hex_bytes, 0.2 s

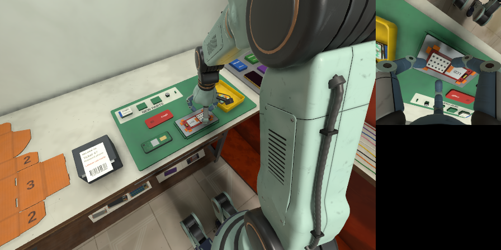R 63 538 451, 0 100 0, -85 0 -53, 57, tips 0 -34 134, 31 18 135, -34 21 138. Base. Camera 1384, 0 81 59, 100 0 0

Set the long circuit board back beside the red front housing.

7FF9907878007FD7F4A278008008007FD7F27FB8337E57E4800800800
